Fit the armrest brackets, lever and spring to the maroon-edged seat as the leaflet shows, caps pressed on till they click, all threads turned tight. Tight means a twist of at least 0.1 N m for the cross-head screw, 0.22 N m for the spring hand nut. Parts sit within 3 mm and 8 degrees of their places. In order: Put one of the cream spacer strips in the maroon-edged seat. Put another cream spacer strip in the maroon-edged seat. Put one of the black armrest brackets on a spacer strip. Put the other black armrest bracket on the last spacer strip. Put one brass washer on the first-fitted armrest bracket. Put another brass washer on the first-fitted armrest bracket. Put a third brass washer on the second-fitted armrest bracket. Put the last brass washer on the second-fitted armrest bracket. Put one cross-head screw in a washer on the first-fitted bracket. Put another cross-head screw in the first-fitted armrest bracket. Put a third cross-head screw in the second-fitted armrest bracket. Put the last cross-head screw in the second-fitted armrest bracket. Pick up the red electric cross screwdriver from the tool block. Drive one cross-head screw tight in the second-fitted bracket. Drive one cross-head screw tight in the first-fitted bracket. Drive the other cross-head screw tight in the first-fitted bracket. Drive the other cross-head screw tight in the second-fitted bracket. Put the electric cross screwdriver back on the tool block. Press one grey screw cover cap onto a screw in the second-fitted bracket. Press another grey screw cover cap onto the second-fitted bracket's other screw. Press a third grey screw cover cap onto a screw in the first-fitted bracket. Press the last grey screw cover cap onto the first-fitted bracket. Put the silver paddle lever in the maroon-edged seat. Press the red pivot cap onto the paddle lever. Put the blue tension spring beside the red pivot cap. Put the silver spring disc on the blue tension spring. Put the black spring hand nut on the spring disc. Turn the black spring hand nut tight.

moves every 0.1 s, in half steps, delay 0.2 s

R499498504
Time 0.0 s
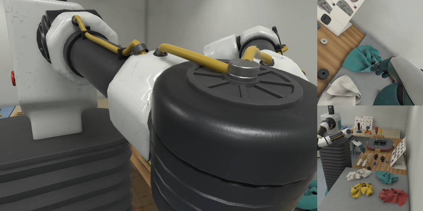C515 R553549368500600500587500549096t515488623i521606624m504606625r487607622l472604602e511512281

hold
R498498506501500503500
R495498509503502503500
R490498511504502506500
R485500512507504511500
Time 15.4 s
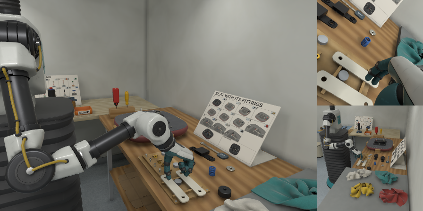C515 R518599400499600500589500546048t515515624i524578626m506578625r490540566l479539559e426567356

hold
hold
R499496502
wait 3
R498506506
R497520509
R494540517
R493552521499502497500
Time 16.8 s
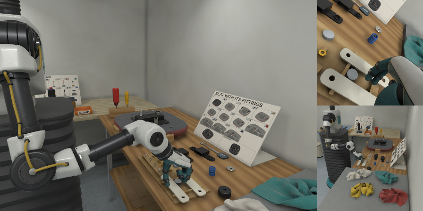C515 R517610404500600500589500545048t515515624i524578626m506578625r490540566l479539559e421572366

hold
R499502502
hold
hold
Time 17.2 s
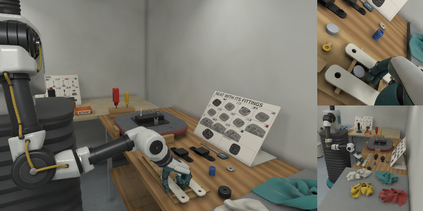C515 R517614404500600500589500545048t515515624i524578626m506578625r490540566l479539559e421572366

hold
Rt500512500i500488500m500488500
hold
Rt500511500i500488500m500488500
Rt500500499i500498500m500499500
Rt501508498i499496499m500497498r500500499
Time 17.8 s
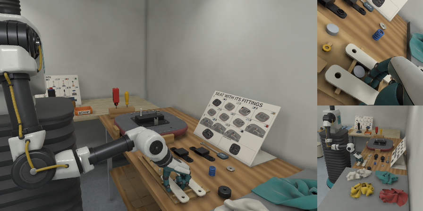C515 R517614404500600500589500545031t515523625i524569626m506569626r490540566l479539559e421572367

Rt501516496i499494498m500495497r500500497l500500497
Rt502520495i498491497m500492497
Rr500500497
R497490501t502519495i499490497m500490497r500500497l501501498
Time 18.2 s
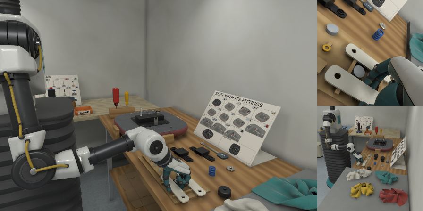C515 R517614404500600500589500545030t515523624i524568626m506568625r490540564l479540557e421572367

R497474501l501501498
R503462520500492500500m499491497r500500497l501501498
R508454554500480500500l500500498
R514454586500470500500r500501497l500500498
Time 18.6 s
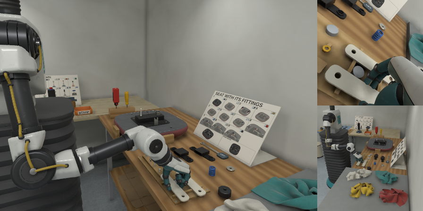C515 R517611405500600500589500546029t515524624i524567625m507568625r490540561l479540555e422572366

R516458604500462500500
R519462611500458500500r500501498l500501498
R519462611500458500500
R517460612500460500500
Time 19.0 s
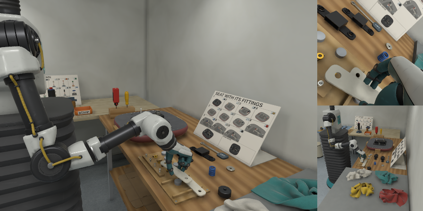C515 R520603422500600500577500564029t515524624i524567625m506568625r490541558l479541552e431572383

R515460612500460500500r499501499
R516462610500460500500
R518462611500458500500
R518462611500458500500
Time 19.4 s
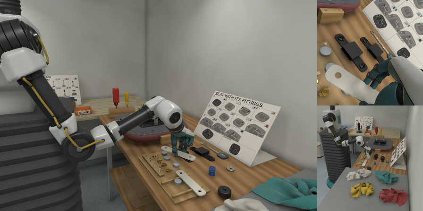C515 R524596444500600499555500584029t515524624i524567625m506568625r490542556l478542551e441566403

R518460611501458498500
R516460610503460499500
R514460607502462501500
R512466590500466500500
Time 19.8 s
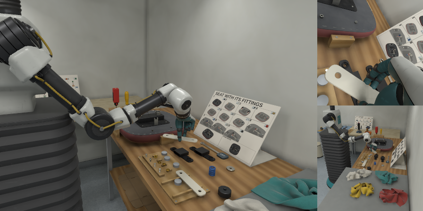C515 R529589467500600499528501596029t515524624i524567625m506568625r490542556l478542551e453552419

R508474567501474498500
R504484537501486498500
hold
hold
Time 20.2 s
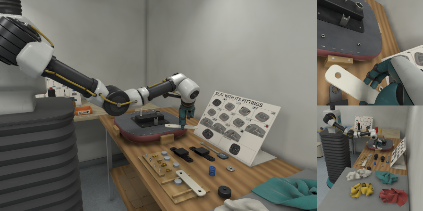C515 R532584484500600500506500600029t515524624i524567625m506568625r490542556l478542551e461538428

hold
hold
hold
R496498501
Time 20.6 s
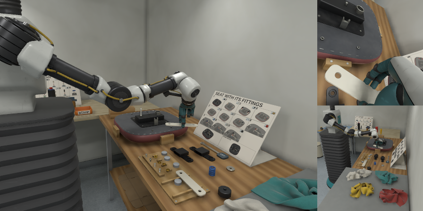C515 R532583484500600500506500600029t515524624i524567625m506568625r490542556l478542551e461537428

hold
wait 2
B502502503
B506507513
B512515527
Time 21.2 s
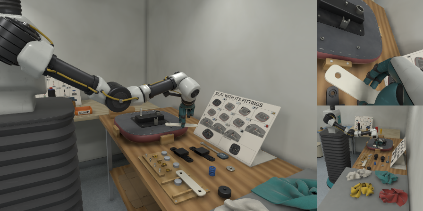C515 R531583485500600500506500600029t515524624i524567625m506568625r490542556l478542551e461538429

B518523541
B524529553
B528535562
B531539569
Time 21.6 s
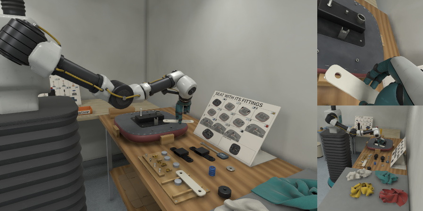C515 R527583508500600500496500600029t515524624i524567625m506568625r490542556l478542551e462537450

B532541572
B532542574
B530540570
B528537566
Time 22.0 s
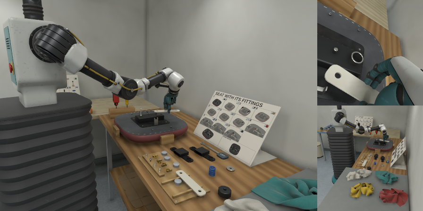C515 R510584559500600500475500597029t515524624i524567625m506568625r490542556l478542551e458538488

B525531557
B521525545
B515517532
B508510518
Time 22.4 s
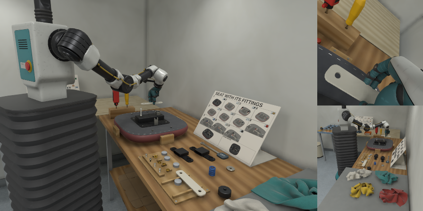C515 R486584600501600500458501591029t515524624i524567625m506568625r490542556l478542551e449538518

hold
hold
hold
hold
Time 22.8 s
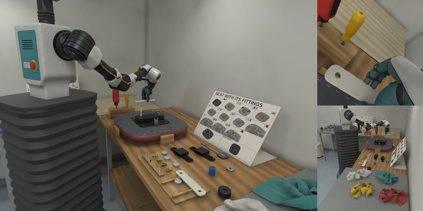C515 R479583608501600500454500589029t515524624i524567625m506568625r490542556l478542551e447539524

hold
hold
hold
hold
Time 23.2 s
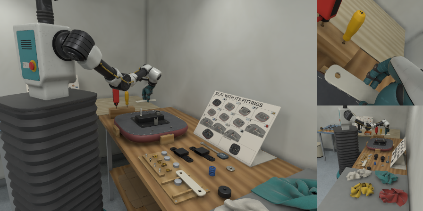C515 R479584608500600500454500589029t515524624i524567625m506568625r490542556l478542551e447538524

hold
hold
hold
R491506490
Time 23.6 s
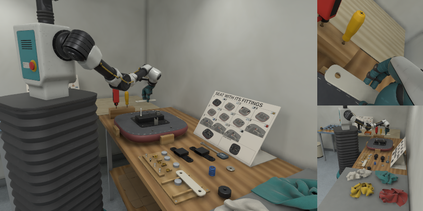C515 R479583608500600500454500589029t515524624i524567625m506568625r490542556l478542551e447538524

R481518481
R470536466500502500500
R463544455
R459552449500502500500
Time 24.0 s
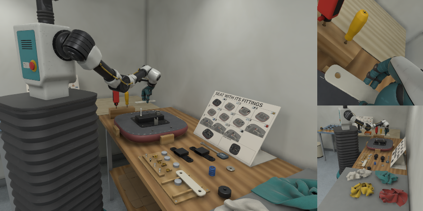C515 R477586606500600500454500589029t515524624i524567625m506568625r490542556l478542551e444544520

R462550452500502500500
R473542469
R486528486
R495514496
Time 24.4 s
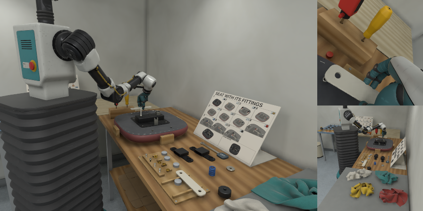C515 R470597596500600500455500589029t515524624i524567625m506568625r490542556l478542551e436555512

hold
hold
hold
hold
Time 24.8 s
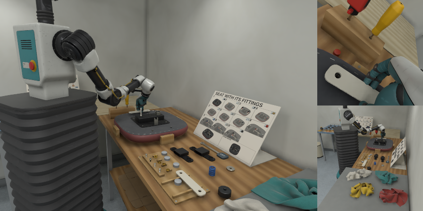C515 R469600595500600500455500589029t515524624i524567625m506568625r490542556l478542551e436556511

hold
R498498499
hold
R497500501
R497500501
R497502503
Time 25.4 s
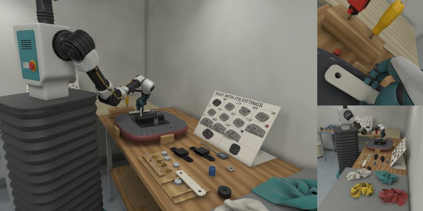C515 R469601595500600500455500589029t515524624i524567625m506568625r490542556l478542551e436556512

R497502503
R497502501
R498502499
hold
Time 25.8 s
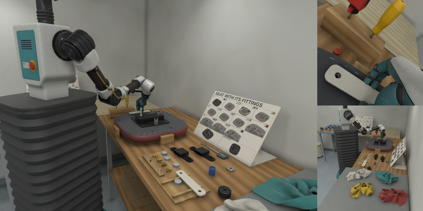C515 R469602596500600500455500589029t515524624i524567625m506568625r490542556l478542551e436555512

hold
R497498497
hold
hold
R498498499t501510498i499495499m500495498
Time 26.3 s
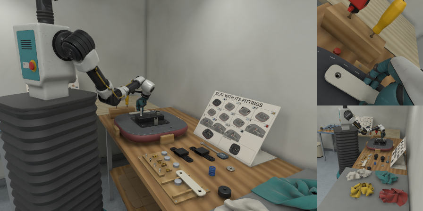C515 R469602596500600500455500589029t515524624i524567625m506568625r490542556l478542551e436556512

Rt500499500i500499500m500499500
Rt500498500i500502500m500502500
Rt500496500i500505500m500504500
Rt500492500i500511500m500511500r500499502l500499501
Rt500491500i500512500m500511500r501497503l501497503
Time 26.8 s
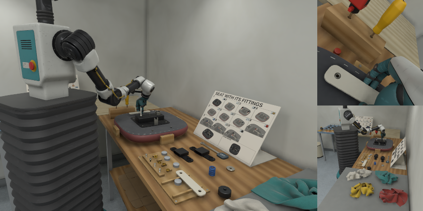C515 R469602596500600500455500589033t515521624i524568625m506569625r490542556l478542551e436556512

Rt500493500i499510500r500499506l501498505
Rt500499500i499506500m500504500r500500504
R496490501t500502500r500500503l500500502
R498476499r500500502l500500502
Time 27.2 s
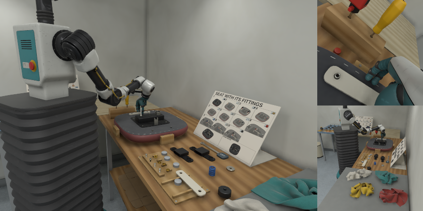C515 R469602596500600500455500589053t515512624i524581625m506579625r490540561l479539555e436556512

R506454502i500498500m500499500r500500502
R521434506t500501500i501496500m500498500r500500502l500500502
R529430508m500498500r500500502l500500502
R527444508r500500502
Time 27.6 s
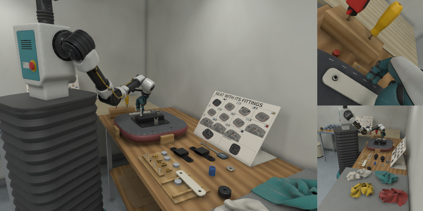C515 R470596596500600500455500589051t515515624i523582625m506580625r490540564l479539558e437554513

R516466504i500499500
hold
hold
hold
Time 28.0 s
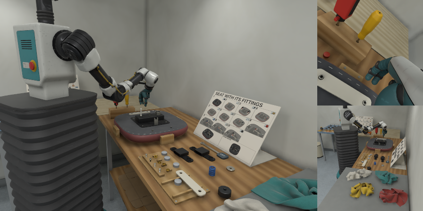C515 R475587597500600500455500589049t515515624i524579625m506579625r490540566l478539559e441551515

R505496487500504500500
R516494472500510500500
R534492446500518500500
R547490428500524500500
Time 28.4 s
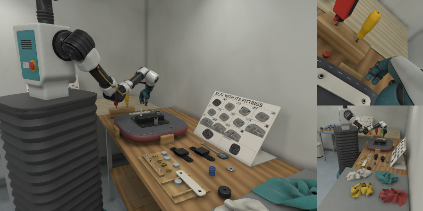C515 R477587595500600500458500591049t515515624i524579625m506579625r490540566l478539559e442553513

R557490412500528500500
R560490411500530500500
R560492411498530499500
R560492411498530499500
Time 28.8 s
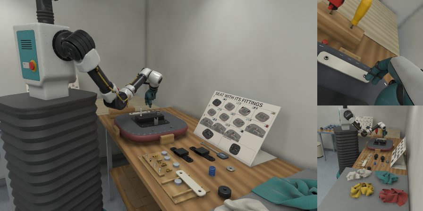C515 R488585578500600501476499597049t515515624i524579625m506579625r490540566l478539559e446561499

R558492410500530500500
R560494409500532500500
R560500409500530500500
R560508409499530502500
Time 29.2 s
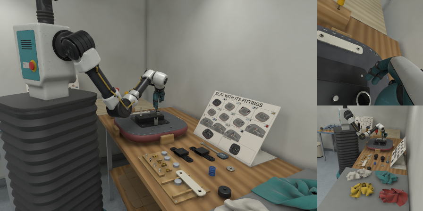C515 R501584560500600500498500600049t515515624i524579625m506579625r490540566l478539559e455565480

R558516410499530502500
R557520412500530500500
R559524413499530497500
R559524413498530499500
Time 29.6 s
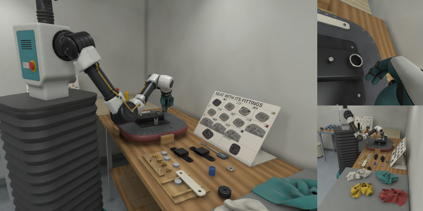C515 R513588541500600500519500598049t515515624i524579625m506579625r490540566l478539559e464563457

R557524412500530500500
R559524413500530500500
R556524416500528500500
R554522422500528500500
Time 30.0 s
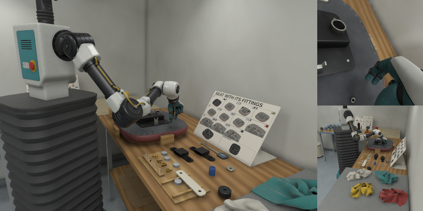C515 R525593523500600500539500592049t515515624i524579625m506579625r490540566l478539559e471554436

R539516440501522498500
R525508460499514497500
R511502483
R503500497500502500500
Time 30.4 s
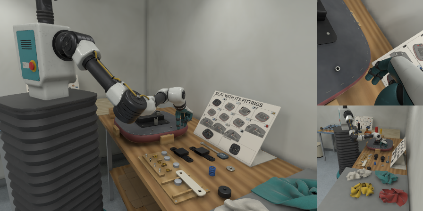C515 R534597510500600500553500585049t515515624i524579625m506579625r490540566l478539559e475545424

R499498502
hold
hold
B500499497
B499497487
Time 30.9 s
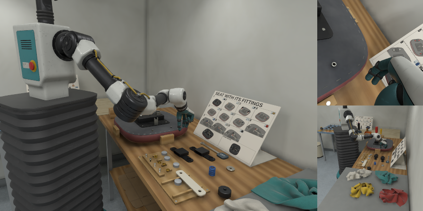C515 R535597510500600500554500584049t515515624i524579625m506579625r490540566l478539559e475544424

B497494473
B495491459
B494488447
B493486439
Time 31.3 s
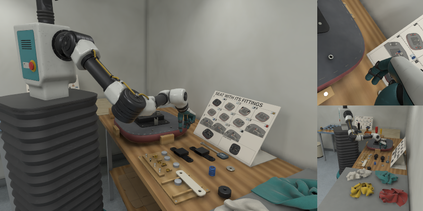C515 R537597500500600500558500581049t515515624i524579625m506579625r490540566l478539559e472544415

B492484432
B491484428
B491484426
B492484429
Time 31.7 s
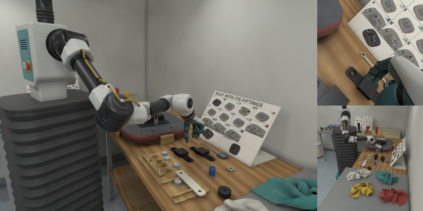C515 R542598462500600500573500569049t515515624i524579625m506579625r490540566l478539559e460544391

B493485434
B493487442
B495490453
B496492466
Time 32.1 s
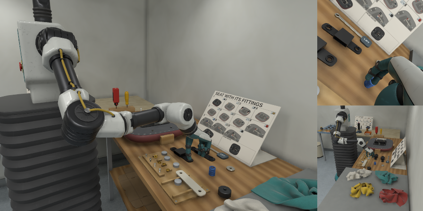C515 R538597422500600500586500552049t515515624i524579625m506579625r490540566l478539559e444544370

B498495479
hold
hold
hold
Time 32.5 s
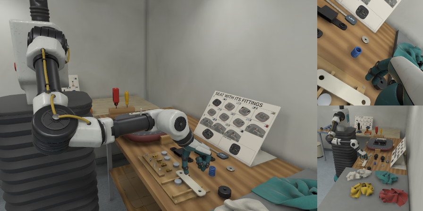C515 R533597405500600500590500544049t515515624i524579625m506579625r490540566l478539559e437544364

hold
hold
hold
hold
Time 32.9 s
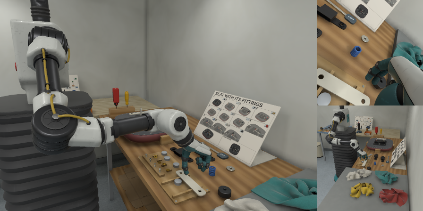C515 R533597406500600500590500544049t515515624i524579625m506579625r490540566l478539559e438544364

hold
R497508509
R496522518
R494540530500498500500
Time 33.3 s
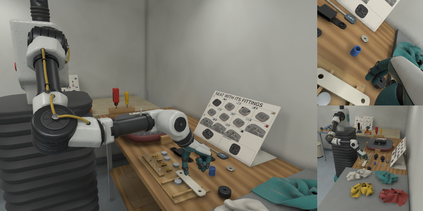C515 R534597406500600500590500544049t515515624i524579625m506579625r490540566l478539559e437545365

R491552537
R492556535500498500500
R493550525
R498536512
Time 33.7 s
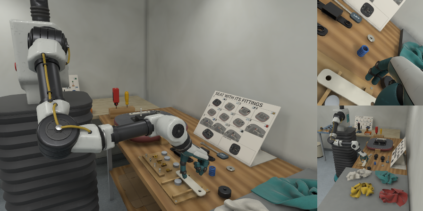C515 R532607412500600500589500545049t515515624i524579625m506579625r490540566l478539559e435556375

R498526506
hold
R497502501
hold
